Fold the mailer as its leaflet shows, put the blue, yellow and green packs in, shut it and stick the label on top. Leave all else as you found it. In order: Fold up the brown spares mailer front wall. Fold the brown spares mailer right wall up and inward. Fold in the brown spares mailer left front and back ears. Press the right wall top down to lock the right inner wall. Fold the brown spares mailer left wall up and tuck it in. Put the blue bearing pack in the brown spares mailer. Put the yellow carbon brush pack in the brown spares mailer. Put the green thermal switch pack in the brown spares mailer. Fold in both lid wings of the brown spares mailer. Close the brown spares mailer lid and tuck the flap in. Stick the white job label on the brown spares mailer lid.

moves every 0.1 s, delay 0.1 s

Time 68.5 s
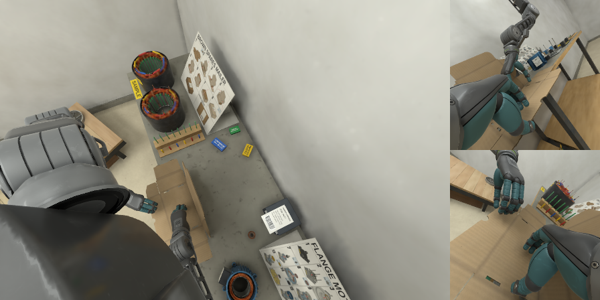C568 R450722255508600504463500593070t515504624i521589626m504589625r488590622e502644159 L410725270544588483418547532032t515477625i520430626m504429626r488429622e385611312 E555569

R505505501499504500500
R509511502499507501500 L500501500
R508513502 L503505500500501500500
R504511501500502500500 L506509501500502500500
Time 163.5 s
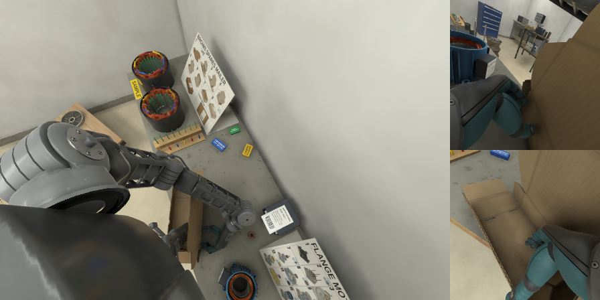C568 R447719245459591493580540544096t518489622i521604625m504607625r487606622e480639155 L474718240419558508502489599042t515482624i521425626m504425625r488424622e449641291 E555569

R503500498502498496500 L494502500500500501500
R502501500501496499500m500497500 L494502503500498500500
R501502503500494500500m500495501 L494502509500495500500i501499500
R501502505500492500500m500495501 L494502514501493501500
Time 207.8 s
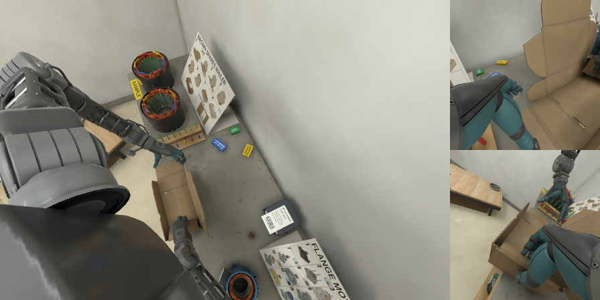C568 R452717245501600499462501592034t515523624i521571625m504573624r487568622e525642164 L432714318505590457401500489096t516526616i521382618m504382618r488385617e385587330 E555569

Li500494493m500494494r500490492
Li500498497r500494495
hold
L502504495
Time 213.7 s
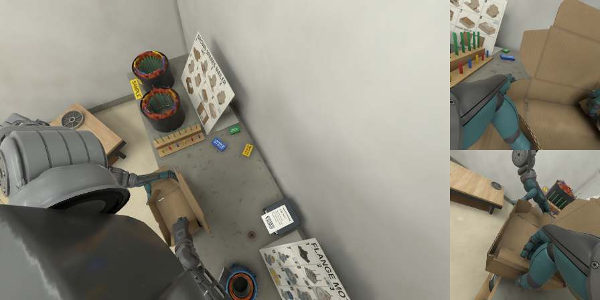C568 R452718243502600497462503592037t511517624i521566624m504572624r488570621e526642164 L427721287551566445428498431096t514536606i520371607m504370608r487369605e373604301 E555569

L506501495500507500500
L505500495500507500500
L505500495500507500500
L505500495500506500500t505499501i501501502
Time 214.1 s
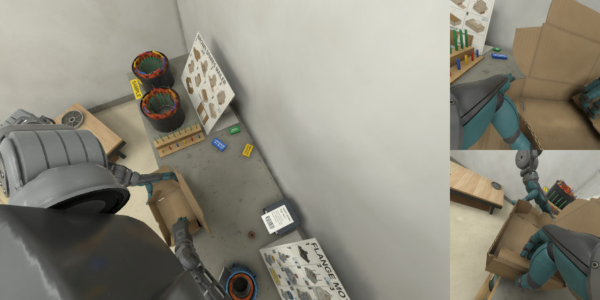C568 R452718243502600497462503592037t511517624i521566624m504572625r488570621e526642164 L428721286545566440421498438096t515537606i521371607m504370608r487369605e375604304 E555569

L505500495499506500500
L505500495499506500500
L504500496500505500500i501501501
L503500497
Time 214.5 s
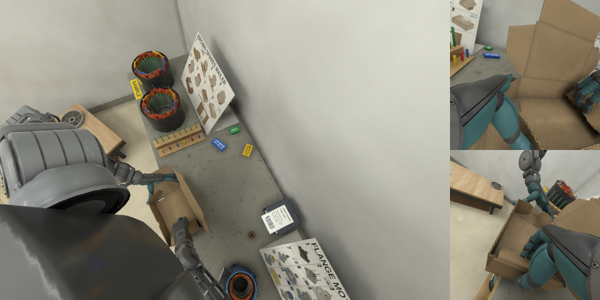C568 R452718243502600497462503592037t511517624i521566624m504572624r488570621e526642164 L429721285540565436416498446096t515537606i521370607m504370608r487369605e376605307 E555569

Li501501501
Lt504499500
hold
Lt502495505i501502502m500505505r500506505
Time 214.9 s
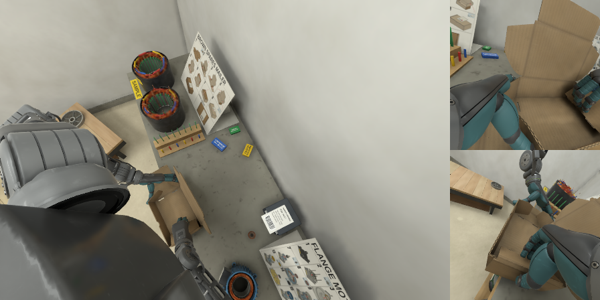C568 R452718243502600497462503592037t511517624i521566624m504572624r488570621e526642164 L429721285540566436416498446096t515537606i521370607m504370608r487369605e377605308 E555569

Lt501495506
Lt500495505i500502501
L501500498500501500500t501497503i500503502m501500500r500503503
L501499497t501497501i500505503m500500499r500503503
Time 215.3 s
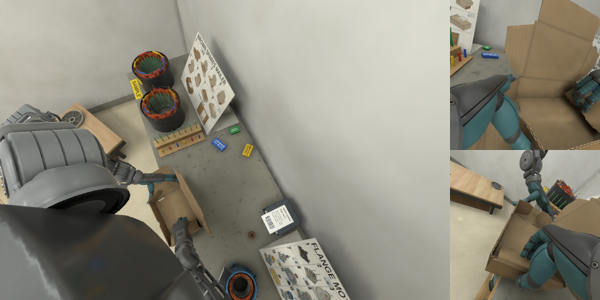C568 R452718243502600497462503592037t511517624i521566624m504572624r488570621e526642164 L429721285539566435416498447096t513534609i521370607m504375613r488375609e377604308 E555569

L501499498500501500500i501506504m500501500r500503502
L500499498500501500500m500501500
Lt502497502
L500500497t502497502
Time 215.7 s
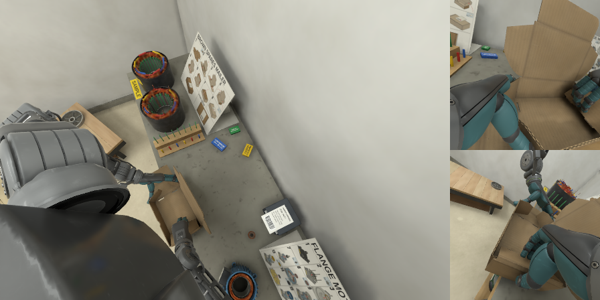C568 R452718243501600497462503592037t511517624i521566624m504572625r488570621e525642164 L429721285539565435415498447096t513533609i519371608m504375612r488378612e377604308 E555569

Lt502496503i501506504
Lt502496503m500501500
Lt502494504i501508505m500502501r500501501
hold
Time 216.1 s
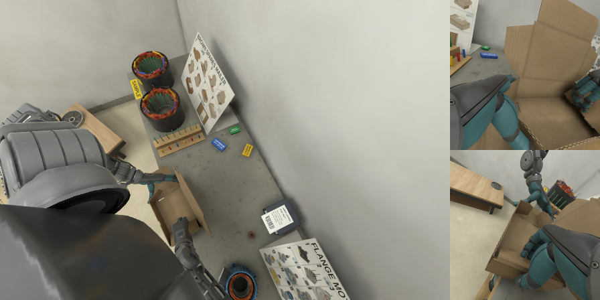C568 R452718243501600497462503592037t511517624i521566624m504572624r488570621e525642164 L429721285539565435415498447096t513531610i519371608m504376612r488378612e377604308 E555569

Li502508505
Lm500501501
hold
Rt504519497m500495499r500498500
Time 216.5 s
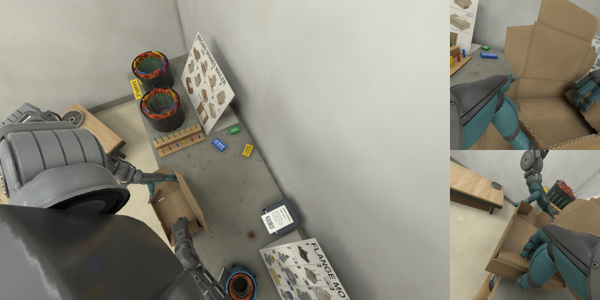C568 R452718243501600497462503592037t511517624i521566624m504571624r488570621e525642164 L429721285538565435415498448096t513529612i519372608m504377613r488379613e377604309 E555569

R502507498499499500500t501507500i500499500m500498500r500499500
R503505498499497500500t500499500i500501500m500501500r500501500
R503503498499496500500m500501500r500501500
R504500498499495500500 Li501508505
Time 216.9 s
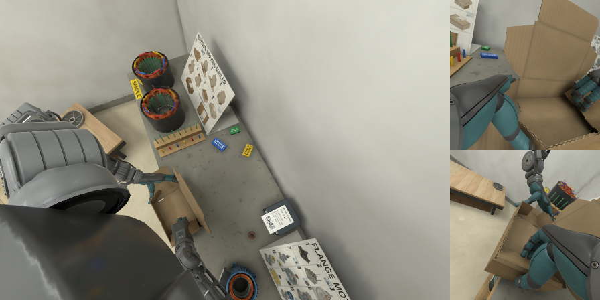C568 R453718243502600497459503591041t511513625i521566624m504572624r488570621e526642164 L429721285539565435415498447096t514528612i520374610m504378614r488379613e377604308 E555569

R502497499499495501500t504506500i500503501m500501501r500499500 Lt500498501i501505503r500501501
R501496500500496501500t504511499i500499500m500500501r500496500 Lt500498502m500501501
R500497500500496501500t503516498i500495499m500498500 Lt500497502
R498498500500495500500t503519497i500493498m500497499r500498500e507497509 Lm500501501
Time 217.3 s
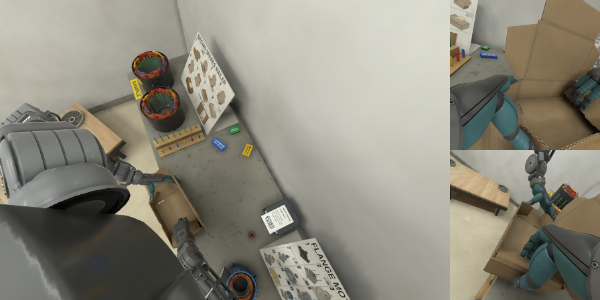C568 R454717243502600497454504589041t514514625i521568625m504573625r488569622e529641166 L429721284539565435415498448096t513527614i520379613m504378614r488380614e377604308 E555569

R498498501500495500500t502515498i500496499r500498500 Lt501498501r500501500
R497497502500495501500t501510499i500498500 Lt502501499i500499500
Rt501506499i500500501 Lt504501500m500499500
Rt500504500i500501501m500501501
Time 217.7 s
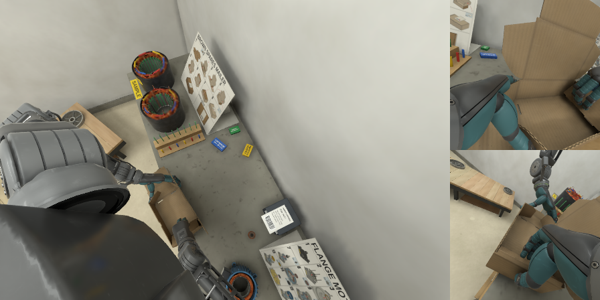C568 R454717243502600497448504585033t514519624i521565624m504570624r488567622e532641169 L429721284538565435415498448096t512528613i520378612m504379615r488381614e377604308 E555569

Rt500503500 Lt504499501r500500501
R499500500500500500500t500503500i500501500 Lt504499500
R499500500t501503500i500501500m500501500 Lt504501499
Ri500501500 Lt504502498i500499500
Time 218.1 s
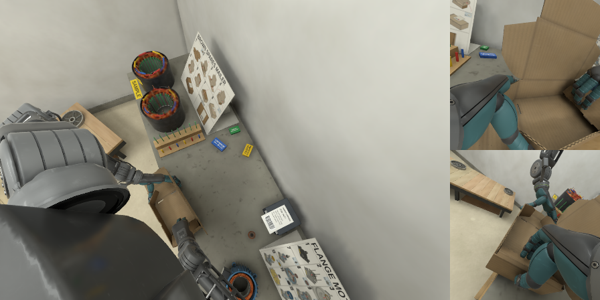C568 R453717243502600497448504585037t514517625i521566625m504571625r488567622e533640169 L429721284538565435414498448096t512528613i520377612m504378615r488381615e377604308 E555569

Ri500501500 Lt504502499m500499500
Rt501503499 Lt502500500
Ri500501500
Lt500499500i501500500
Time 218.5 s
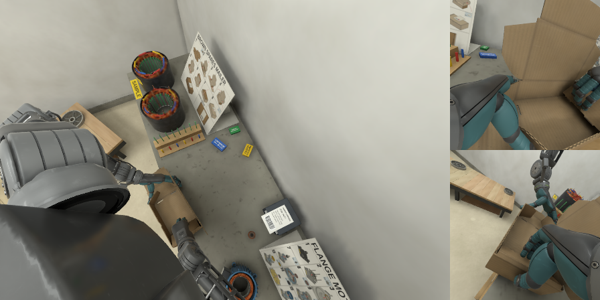C568 R453717243502600497448504585039t514516624i521567625m504572625r488567622e532641169 L429721284538565435415498448096t515531611i520376612m504377615r488381615e377604308 E555569

Rt501503500
Rt501505500i500499500 Lt501500500
R500501499498499499500t501510499i500497499m500499499r500499500
R501503499496497498500t502515498i500494499m500497499 Lt501499501
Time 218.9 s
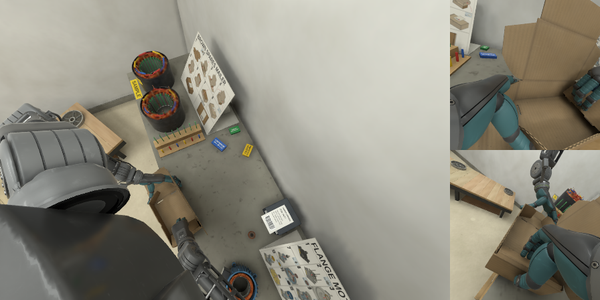C568 R453717243502600497448504585039t514516624i521568625m504572625r488567622e532641169 L429721284538565435415498448096t514532611i521376612m504377615r488381615e377604308 E555569

R502504499495496497500t502516497i499493498r500498499
R502503499495496496500t501513498m500497500
R501503498495496497500t500508499i500496499r500499500 Lt501500500
R501503499496496497500t500505500r500501500
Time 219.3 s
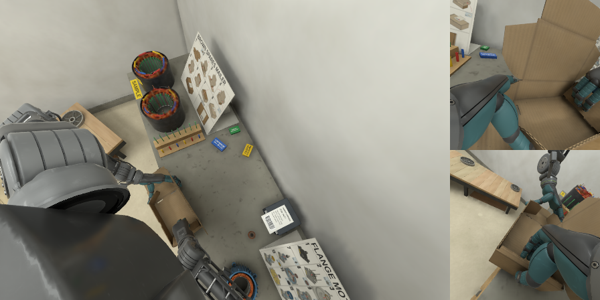C568 R454719242507599490444512582027t515524624i520564624m504568624r488565621e533640173 L429721284538565435415498448096t514532611i521375612m504377615r488381615e377604308 E555569

R501503499498497499500t500510498i500493499m500498500r500499500
R502502499501497501500t500511498
R503503498502497502500i500493499m500497500r500499500
R502502499503498502500t499507499i500497500
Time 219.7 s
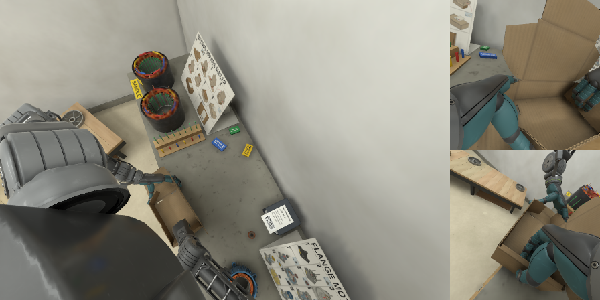C568 R455719241508599489440513579022t515527624i521561624m505566624r488564621e534640175 L429721284538565435415498448096t514532610i521375612m504377615r488381615e377604308 E555569

R501502500t499502500i500499500m500499500
Rt498500500i500501500m500501500r500501501
Rt499499500
Rt499499500i500501501m500502501
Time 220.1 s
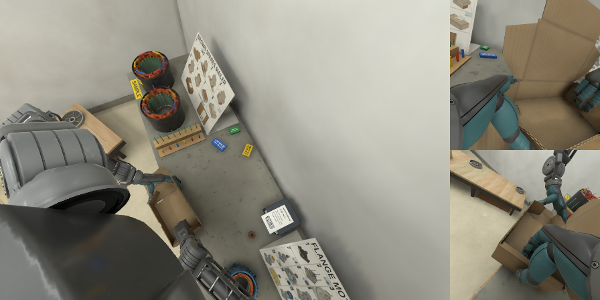C568 R455720241506599491439511578022t515526624i521561624m505565624r488565621e535639174 L429721284538565435415498448096t515532610i521375612m504377615r488381615e377604308 E555569

Ri500501501r500499500
Rt500499500
hold
hold
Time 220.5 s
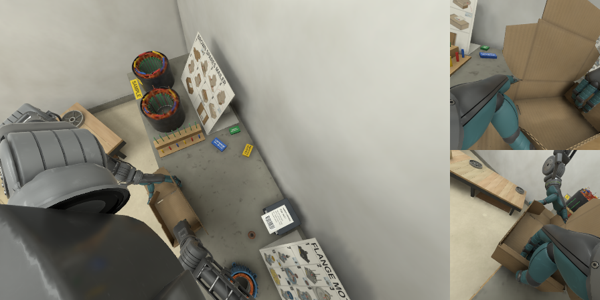C568 R455720241506599491439511578025t514524624i521563625m504567625r488564622e535639174 L429721284538565435415498448096t515532610i521375612m504377615r488381615e377604308 E555569

hold
R502500499502499502500
R503500498505498504500t500507499i500495498m500498499r500499500
R504501497506498505500t501518495i499489496m500495498r500497499
R502500497506499505500t503529490i499483493m500492497r500496499
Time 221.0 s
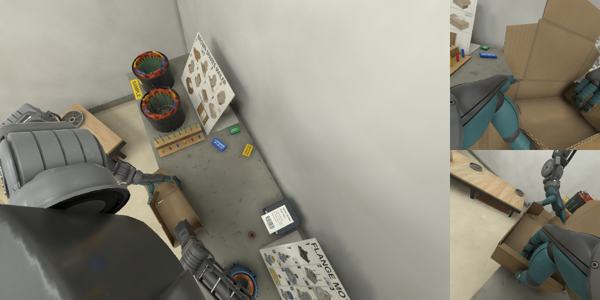C568 R456720241504600494438507578025t515524624i521562625m504566625r488564622e536639173 L429721284538565435415498448096t515532610i521375612m504377615r488381615e377604308 E555569

R502500498506499505500t503528489i499483493m500493497r500496499
R501499498506499505500t502523491i500486494m500494498r500497499 L500500500
R502498498506499505500t502520493i500484494r500497499
R501498498505499504500i499482493m500496500
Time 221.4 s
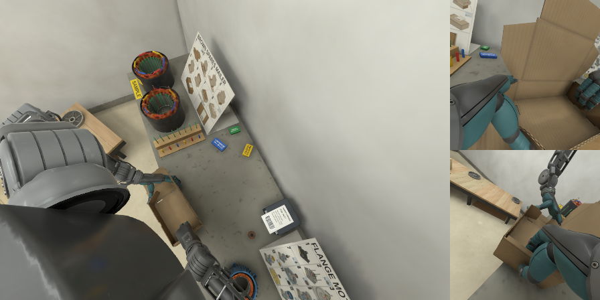C568 R457720240497600503436496577005t515537621i521557623m505558622r488559620e539638168 L429721284538565435415498448096t514533610i521375612m504377615r488381615e377604308 E555569

R501499499503499503500t502520492i498480491m500495499
R500500500t502521492i498478491m500493499
Rm500493498r500499500
Rt502523491i499478490
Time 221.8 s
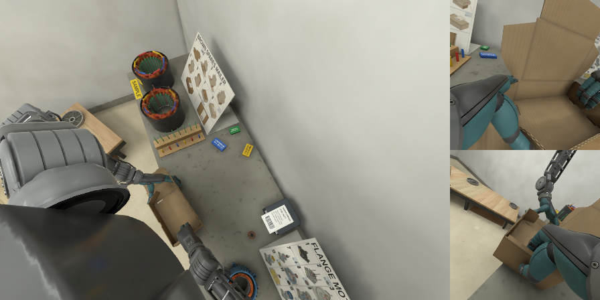C568 R457720239493599507436490576004t515538622i520556624m504556623r488558620e540638165 L429721284538565435415498448096t515533610i521375612m504377615r488381615e377604308 E555569

hold
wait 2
Rm501493497r500499500
R499500501
hold
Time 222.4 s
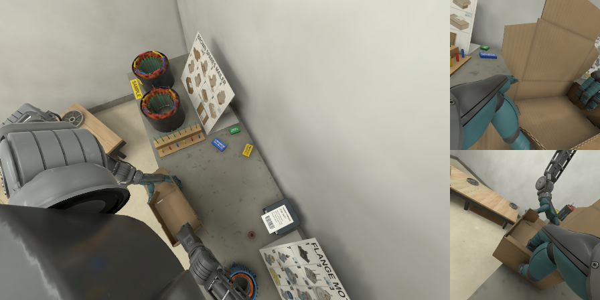C568 R457720239493600507436490576003t515537623i521555625m504555623r488556620e540638165 L429721284538565435415498448096t515533610i521375612m504377615r488381615e377604308 E555569

R499500501
R499500501
hold
Rm500493496r500499500 L500500501
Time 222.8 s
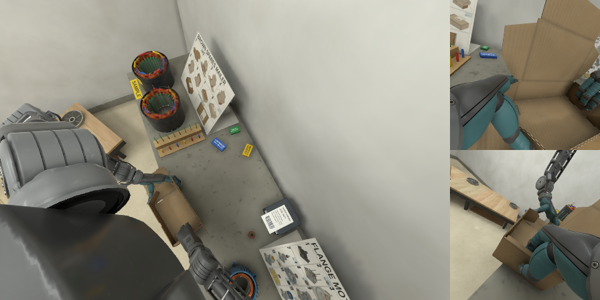C568 R457720240493600507436490576003t515537623i521555625m505555623r488556620e539638166 L429721284538565435415498448096t515533610i521375612m504377615r488381615e377604308 E555569

L496497505t501500500
L492493510t500501499i500499499m500499499r500499499
L487488516502501501500t500503496i500496497m500496497r500496497
L484484519504501501500t500504496i500495495m500495495r500495496
